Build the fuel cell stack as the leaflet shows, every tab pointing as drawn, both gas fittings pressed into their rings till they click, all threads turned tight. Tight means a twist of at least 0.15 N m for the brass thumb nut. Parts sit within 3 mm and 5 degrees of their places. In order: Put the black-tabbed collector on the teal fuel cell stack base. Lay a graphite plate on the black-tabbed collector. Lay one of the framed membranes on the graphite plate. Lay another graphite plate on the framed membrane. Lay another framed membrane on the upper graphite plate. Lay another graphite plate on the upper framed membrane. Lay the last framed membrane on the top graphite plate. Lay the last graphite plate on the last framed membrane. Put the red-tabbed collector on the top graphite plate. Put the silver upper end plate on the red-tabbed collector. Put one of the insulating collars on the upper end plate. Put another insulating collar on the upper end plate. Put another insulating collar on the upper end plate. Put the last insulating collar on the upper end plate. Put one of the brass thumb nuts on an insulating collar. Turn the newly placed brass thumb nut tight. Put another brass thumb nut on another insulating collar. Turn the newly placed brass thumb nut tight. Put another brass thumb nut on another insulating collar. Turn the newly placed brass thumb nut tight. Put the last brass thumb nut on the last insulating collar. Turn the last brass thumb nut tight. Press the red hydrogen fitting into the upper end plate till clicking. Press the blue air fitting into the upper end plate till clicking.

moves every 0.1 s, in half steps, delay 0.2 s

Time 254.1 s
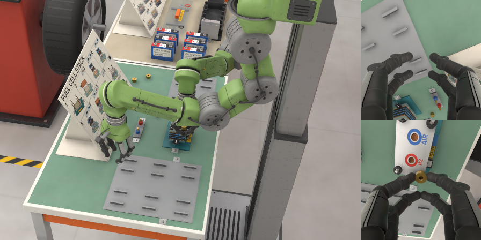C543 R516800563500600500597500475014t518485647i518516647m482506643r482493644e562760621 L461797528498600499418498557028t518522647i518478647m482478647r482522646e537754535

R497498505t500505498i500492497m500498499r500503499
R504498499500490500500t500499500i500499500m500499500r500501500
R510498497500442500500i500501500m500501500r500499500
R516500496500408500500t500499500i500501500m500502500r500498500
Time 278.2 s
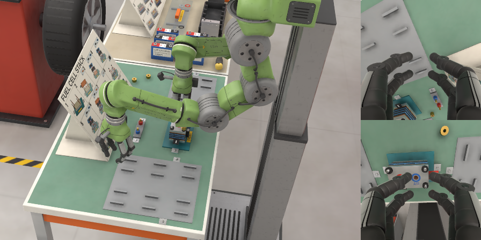C543 R513794591500600499525501597028t519478647i518522646m482522646r482478646e574750635 L461797528498600499418498557028t518522647i518478647m482478647r482522646e537755535

R462504604502534502500
R462510604504532499500
R462518602504532499500
R462526602502532502500
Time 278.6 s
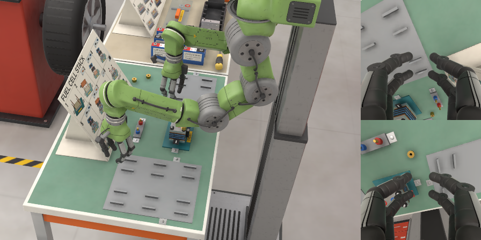C543 R505795612500600499547501588028t519478647i518522646m482522646r482478646e577749635 L461797528497600499418498557028t518522647i518478647m482478647r482522646e537755535

R462530602502532502500
R462532602502532502500
R463530600502532502500
R463530600502532502500
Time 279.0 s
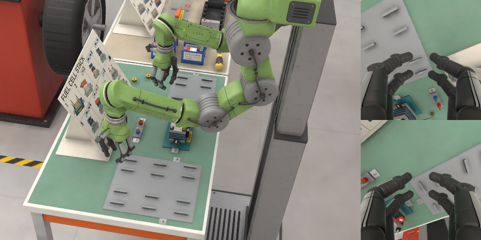C543 R497801633500600499565501576028t519478647i518522646m482522646r482478646e573752634 L461797528497600499418498557028t518522647i518478647m482478647r482522646e537755535

R463530600502532500500
R465530594502530500500
R467526585502526502500
R477520564502520502500
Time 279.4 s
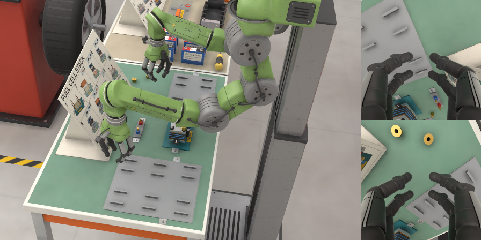C543 R489808655501600499582500558028t519478647i518522646m482522646r482478646e564754636 L461797528497600499418498557028t518522647i518478647m482478647r482522646e537755535

R485512540502512502500
R495504519502506502500
hold
hold
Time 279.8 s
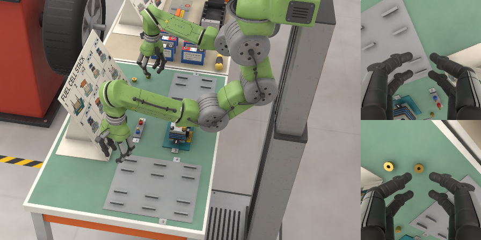C543 R486810662500600499586500551028t519478647i518522646m482522646r482478646e559755638 L461797528497600499418498557028t518522647i518478647m482478647r482522646e537755535

hold
R500500500
hold
R500506500
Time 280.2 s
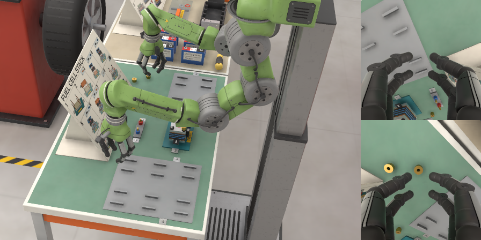C543 R486810662500600500586500551028t519478647i518522646m482522646r482478646e559755638 L461797528497600499418498557028t518522647i518478647m482478647r482522646e537755535

R500516498502500500500
R497528496
R497534496
R498536498
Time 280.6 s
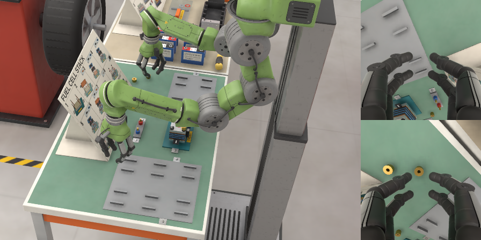C543 R485813662500600501586499551028t519478647i518522646m482522646r482478646e558756638 L461797528497600499418498557028t518522647i518478647m482478647r482522646e537755535

R502532498
R502520500
R502508500
R502502500
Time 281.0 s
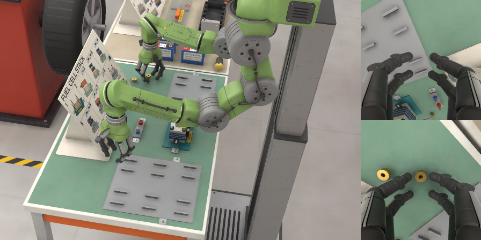C543 R485820662500600501586499551028t519478647i518522646m482522646r482478646e558758638 L461797528498600499418498557028t518522647i518478647m482478647r482522646e537755535

hold
Rt500505500i500496500m500495500r500504500
hold
Rt500505500i500496500r500504500
Rt500505500i500496500m500495500r500504500
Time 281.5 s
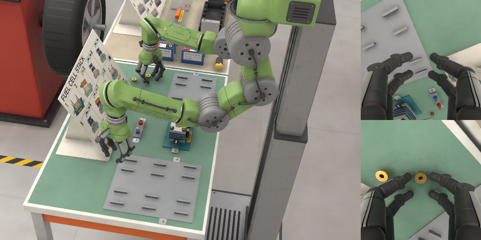C543 R485820662500600501586500551024t519480647i518520646m482520646r482480646e558758638 L461797528497600499418498557028t518522647i518478647m482478647r482522646e537755535

Rt500504500i500496500r500504500
Rt499500500i500500501r500504500
Rt500505498i500493498m500495498r500505498
Rt500510496i500485494m500488495r500512495
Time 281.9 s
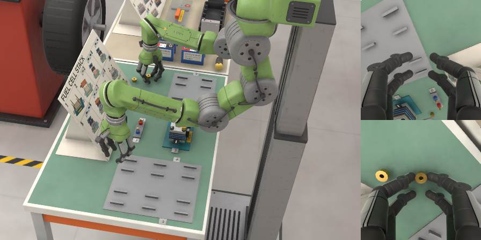C543 R485820662500600501586500551017t519484647i518518647m482514646r482485646e558758638 L461797528497600499418498557028t518522647i518478647m482478647r482522646e537755535

Rt500514494i500479491m500483492r500516492
Rr500513494
Rt500515494i500480491m500490495r500510496
hold
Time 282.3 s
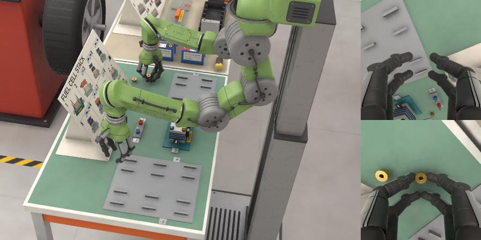C543 R485820662500600501586500551014t518485646i518516646m482505643r482494642e558758638 L461797528498600499418498557028t518522647i518478647m482478647r482522646e537755535

hold
R502486500
R503472495498500500500t500513494i500481492m500491496r500508496
R511460474t500513495m500492497r500508497
R521452449t500512495i500482493r500507497
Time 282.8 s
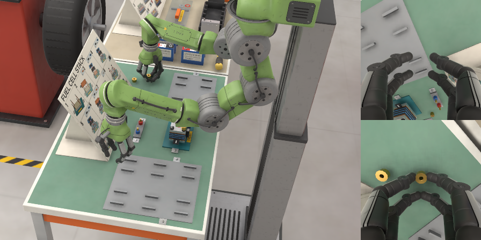C543 R485818661500600500586500551014t518486646i518516646m482505643r482494643e559757638 L461797528498600499418498557028t518522647i518478647m482478647r482522646e537755535

R532454425m500493497
R536456412i500483493r500506497
R537460404t500511495i500484493m500494497
R537462404t500511496i500484494r500505498
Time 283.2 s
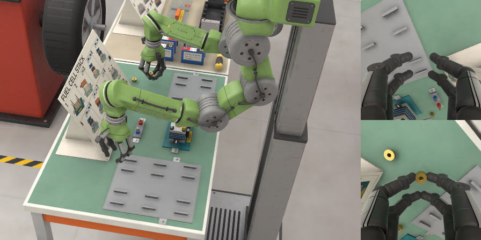C543 R490809648499600500586500551014t518486646i518516646m482505643r482494643e566756635 L461797528498600499418498557028t518522647i518478647m482478647r482522646e537755535

R537462404m500495498
R537462404
R537462404
R539464404t500510496i499486495m500496498r500504498
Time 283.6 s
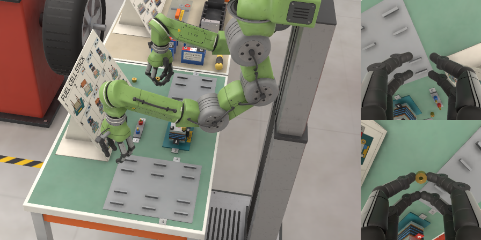C543 R496802631499600501586500551014t518485647i518516646m482506643r482493643e573754634 L461797528498600499418498557028t518522647i518478647m482478647r482522646e537755535

R541470401
R541478399i499487495m500497498r500503498
R540486398t500509496i499487495r500503499
R538490398i499487495
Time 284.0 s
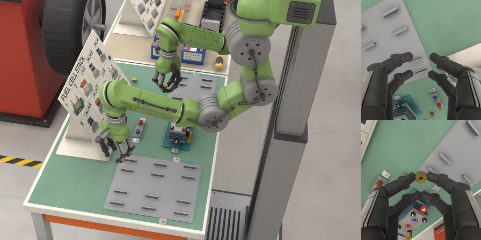C543 R505795608499600501586500551015t518485647i518516646m482506643r482493643e575752635 L461797528498600499418498557028t518522647i518478647m482478647r482522646e537755535

R539492404t500510496i499486494m500496498r500504498
R535494414t500511496i499484494m500494498r500506498
R527496436i499484493m500493497r500506497
R518496457t500512495i499483493r500506497
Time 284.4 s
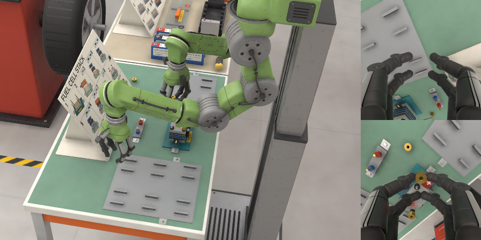C543 R511793591499600500586500551014t518485647i518516646m482506643r482493643e571753633 L461797528498600499418498557028t518522647i518478647m482478647r482522646e537755535

R511498480i499484493m500494497
Rt500511496i499485494m500495498r500505498
hold
hold
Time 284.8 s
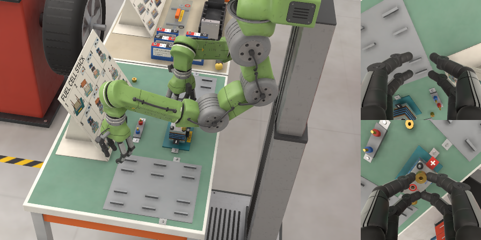C543 R514793583500600500586500551014t518485647i518516646m482506643r482493643e570753632 L461797528497600499418498557028t518522647i518478647m482478647r482522646e537755535

R498506502i499486495r500504498
R497514505t500510496i499486495m500496498
R493522507i499487495
R493526509i499487495m500497499r500503499
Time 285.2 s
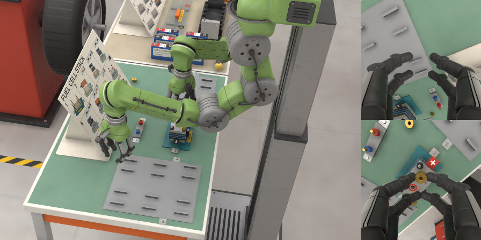C543 R514794584500600500586500551014t518485647i518516646m482506643r482493643e570754632 L461797528498600499418498557028t518522647i518478647m482478647r482522646e537755535

R495520507t500509496i499487495
R501514504i499487495
R502510502i499487496
R502508502i499487495
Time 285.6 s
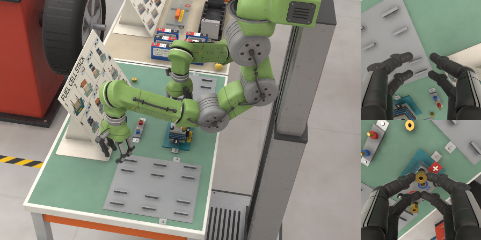C543 R512798585500600500586500551015t518485647i518516646m482506644r482493643e570756632 L461797528498600499418498557028t518522647i518478647m482478647r482522646e537755535

R502504500t500510496i499486494m500495498r500504498
Ri499485494r500505498
Ri499485494
Rt500510496i499485494m500495497
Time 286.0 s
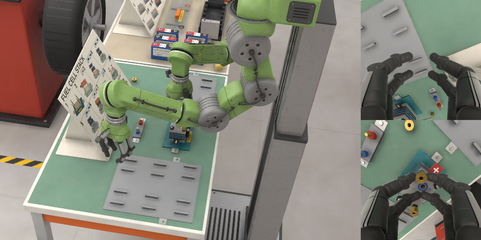C543 R512800585500600500586500551014t519486646i518516646m482506643r482493643e570757632 L461797528497600499418498557028t518522647i518478647m482478647r482522646e537755535

R502500500500504500500i499484494
R500500500500522500500i499484494
R498498498500546500500t500511496i499484494m500494498r500506498
R492500499500578500500i499483494
R488500500500602500500i499484493m500494497r500506497
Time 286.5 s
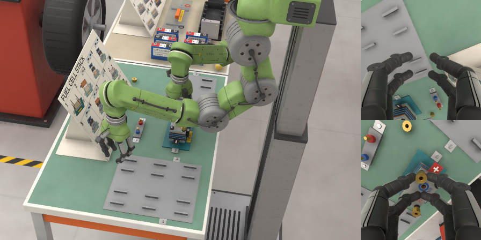C543 R512800585500600500593500537014t519485647i518516646m482506643r482493643e569757632 L461797528498600499418498557028t518522647i518478647m482478647r482522646e537755535

R486500502500614498500i499485494m500494497
R486500504500614498500t500510496i499486495m500496498r500504498
R487500508500614500500i499487495e491504495
R489500510500614500500i498487495e496494499 Le500500500
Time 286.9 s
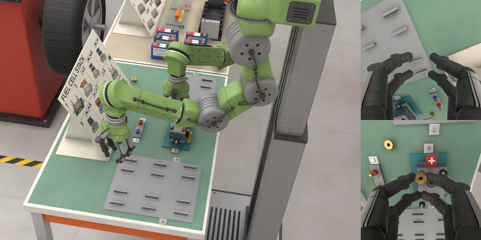C543 R508800585500600500593499463014t518485647i518516646m482506643r482493643e567761630 L461797528497600499418498557028t518522647i518478647m482478647r482522646e537755535

R492500513500616500500i498487495m500497498r500503498e498498500
R494500515500616500500t500510496i498487495e498504500
R496500517500616500500i498487495m500496498e503504504
R500500516500616500500t500511495i498486494m500495498r500505498e505500505
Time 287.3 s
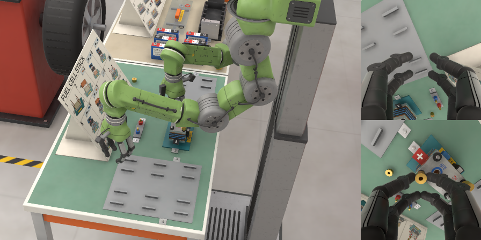C543 R506800588500600499537499407014t518485647i518516646m482506643r482493643e566760630 L461797528497600499418498557028t518522647i518478647m482478647r482522646e537755535

R504500516500614500500t500512495i498484494m500494498r500506498e507500507
R506500515500616500500i498484494r500507498e509500507
R510500515500616500500t500513495i498483494m500492497r500508497e511502509
R512500512500616500500i498484494r500507497e511502509
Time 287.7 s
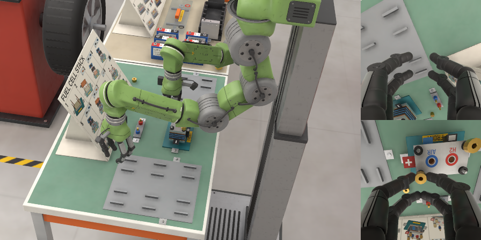C543 R506800591500600499458499409014t518485647i518516646m482506643r482493643e568761631 L461797528498600499418498557028t518522647i518478647m482478647r482522646e537755535

R514500510502616500500i498484494m500493497r500506497e513500508
R515500508502612500500t501512495i498485494m500494497r500505497e511502509
R515500506500592500500t501511496i498486495m500495498r500505498
R511500505500564500500t500508497i498490496m500497498r500503498
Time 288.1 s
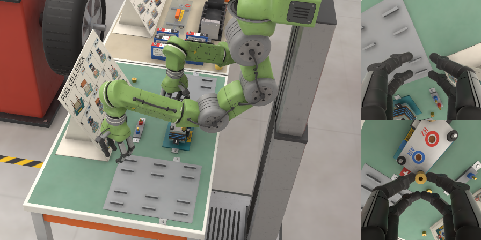C543 R509800593500600500405500468014t518485647i518515646m482505643r482493643e570761633 L461797528497600499418498557028t518522647i518478647m482478647r482522646e537755535

R504500501500516500500t499503499i499496499m500499500r500501500
R496500501500468500500t499499500i500501500m500501500r500499500
R490500499500424500500t500499500m500501500
R487500496500398500500t500498500i500502500m500502500r500498500
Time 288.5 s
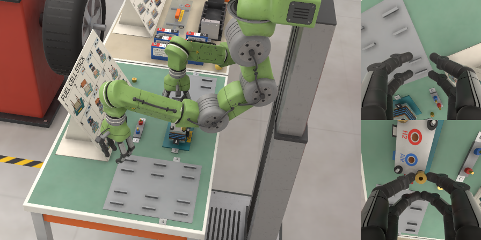C543 R509800593500600500403500478017t518483647i518517647m482507644r482492644e571761633 L461797528498600499418498557028t518522647i518478647m482478647r482522646e537756535

R487500492500386500500t500498500i500502500m500502500r500498500
R488498488500386500500t500497500i500503500m500503500r500497500
R492498485498384502500t500498500i500501500m500507501r500495501
R496498484498384502500m500508502r500493502
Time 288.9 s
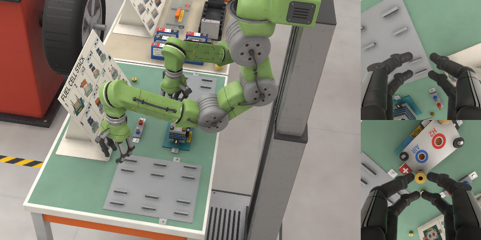C543 R506800592501600500439501421022t518481647i518519647m482509644r482490644e569758632 L461797528498600499418498557028t518522647i518478647m482478647r482522646e537756535

R500500484500384500500m500508502r500493502
R504500483500386500500r500495502
R506498483500386500500m500503501r500497501
R510498484498386500500m500502501r500498501
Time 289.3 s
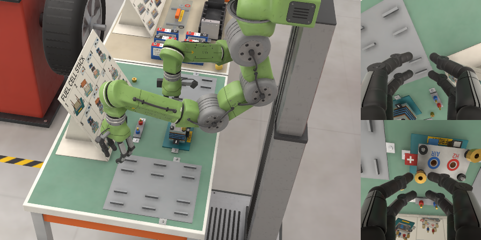C543 R506800588500600500516500401023t518480647i518519647m482517646r482483646e567755631 L461797528497600499418498557028t518522647i518478647m482478647r482522646e537756535

R514498486498384500500
R515500490498384500500
R517500492500384500500
R519498493500386500500
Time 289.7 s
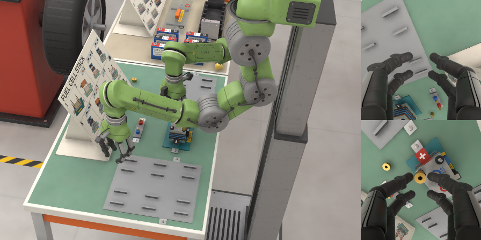C543 R508800585501600500583499444023t518480647i518519647m482519647r482481647e568752631 L461797528498600499418498557028t518522647i518478647m482478647r482522646e537756535

R520498499500386502500
R519500503498390500500t500504500i500497500m500497500r500503500
R517500504498406500500t500506500i500495500m500495500r500505500
R513498504500432500500t500506500i500495500m500495500r500505500
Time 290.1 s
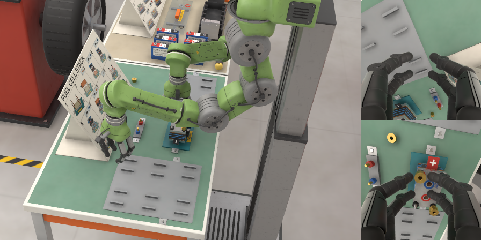C543 R511800585500600500598500521022t518481647i518519647m482518647r482481647e570749633 L461797528498600499418498557028t518522647i518478647m482478647r482522646e537756535

R508498503500464500500t500504498i500495498m500495498r500505498
R504500501500486500500t500510495i500487494m500488495r500512495
Rt500515493i500481491m500483492r500517492
Ri500480491m500485493r500515493e502482502 Le500502500
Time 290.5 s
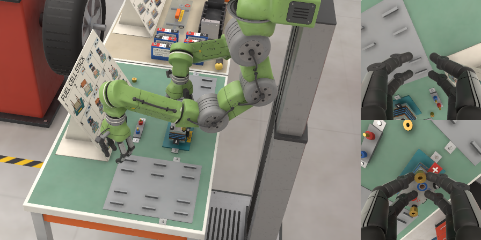C543 R513800585500600500586500551015t518484647i518515646m482508644r482492644e571747634 L461797528498600499418498557028t518522647i518478647m482478647r482522646e537756535

Rt500515493i500479490r500511494
Ri500479491
Ri500480491
Ri500479491
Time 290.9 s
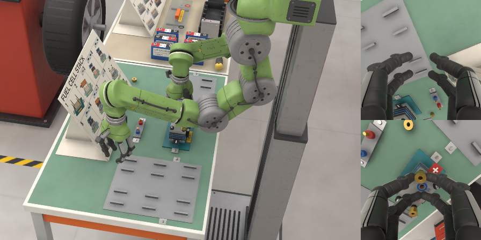C543 R513800585500600500586500551014t519485646i518515646m482506643r482494642e572745634 L461797528498600499418498556028t518522647i518478647m482478647r482522646e537756535

hold
R500496500500514500500
R498496498500534502500
R494496497500564502500
R488496498500592502500
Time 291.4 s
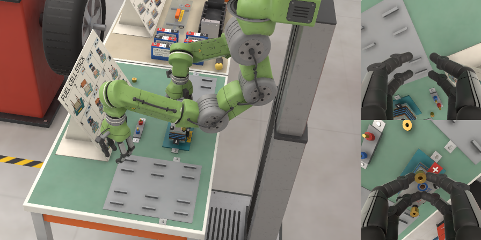C543 R512800585500600500591500542014t518485646i518515646m482506643r482494642e571746634 L461797528498600499418498557028t518522647i518478647m482478647r482522646e537756535

R484496500500608500500
R484496502500614500500
R485496506500614500500
R487496510502616500500
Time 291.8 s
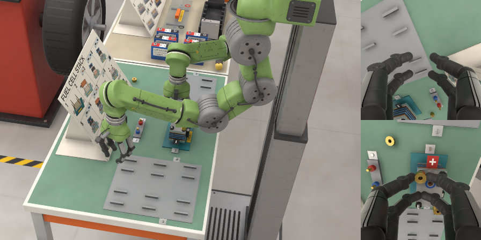C543 R509800585500600500596500473014t518485646i518515646m482506643r482494642e569750632 L461797528497600499418498557028t518522647i518478647m482478647r482522646e537756535

R489496512502616500500
R492496515502616500500
R494496517500614500500
R499496518500614500500
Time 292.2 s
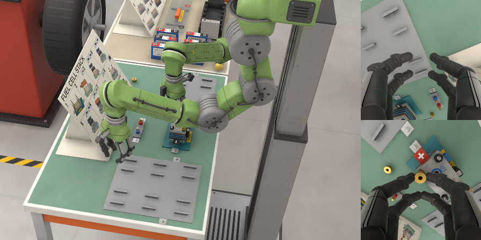C543 R506800587500600500546500411014t518485646i518515646m482506643r482494642e567753631 L461797528498600499418498557028t518522647i518478647m482478647r482522646e537756535

R502496518500616500500
R504498518502616500500e505510503 Le498502500
R508498517502616500500
R512496516500614500500
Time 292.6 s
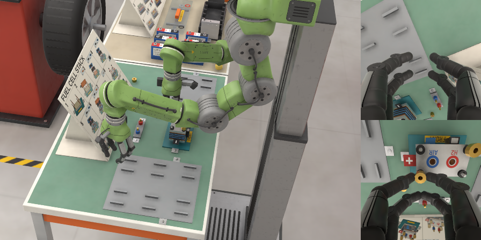C543 R506800591500600500467500406014t518485646i518515646m482506643r482494642e568757632 L461797528498600499418498557028t518522647i518478647m482478647r482522646e537756535

R516496512500614500500
R517498510500614498500
R517498508500604498500
R515496504500582500500
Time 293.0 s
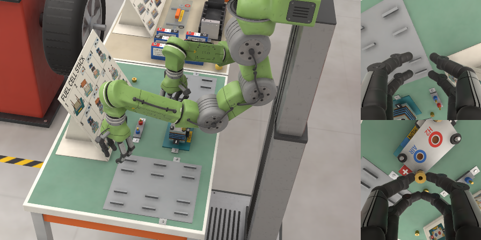C543 R509800593500600500405500468014t518485646i518515646m482506643r482494642e570761633 L461797528498600499418498557028t518522647i518478647m482478647r482522646e537756535

R508496501500540500500t500508497i500489495m500494497r500506497
R500496500500490500500t499500500i500499500m500499500r500501500
R494496499500444500500t500499500i500501500m500501500r500499500
R489498495500410500500t500499500i500502500m500502500r500499500
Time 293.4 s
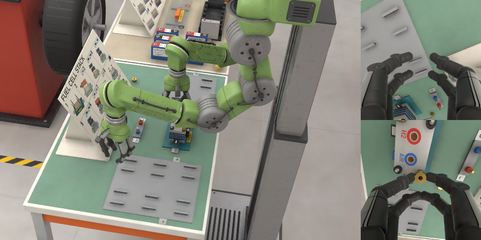C543 R510800594500600500401500489016t518484647i518516646m482506643r482494643e571762633 L461797528498600499418498557028t518522647i518478647m482478647r482522646e537756535

R487500494500390498500t500499500i500502500m500502500r500498500
R489500491500384500500t500498500i500502500m500502500r500498500
R490500487498384500500t500498499
R494500485498386500500t500500499m500505501r500495501
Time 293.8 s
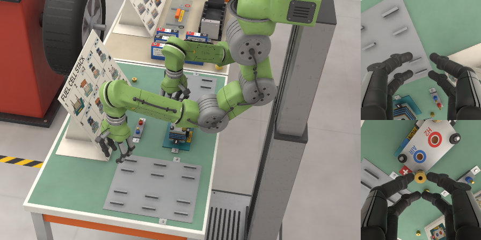C543 R507800592500600500431501427020t518482647i518518647m482509643r482492643e569759632 L461797528497600499418498557028t518522647i518478647m482478647r482522646e537756535

R498500484500386500500m500507502r500493502
R502498484500384500500t500500501i500501500m500508503r500492503
R506498483500384500500
R508498483498386500500m500504502r500496502
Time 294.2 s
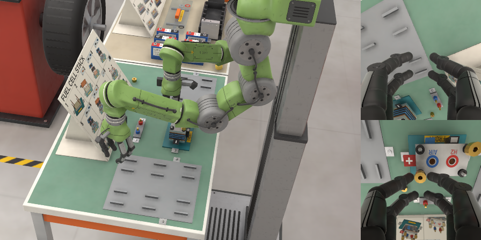C543 R506800588501600500516500401022t518481647i518519647m482516646r482484645e567756631 L461797528498600499418498557028t518522647i518478647m482478647r482522646e537756535

R512500486498386500500
R512500488498386502500
R517500492500386502500m500501500r500499500
R519498493500384500500
